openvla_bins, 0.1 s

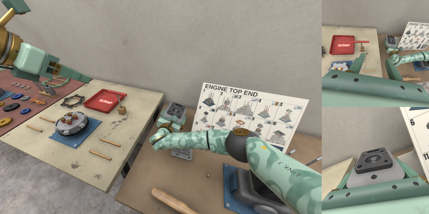R 76 42 667, 38 -48 79, 90 37 -21, 104. L -234 -89 339, 40 15 90, 82 38 -43, 60. Base. Head 0 41. Camera 567, 0 -75 -66

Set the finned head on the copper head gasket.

120 111 122 135 102 140 206 128 128 128 128 128 128 139 128 128 128 128 128
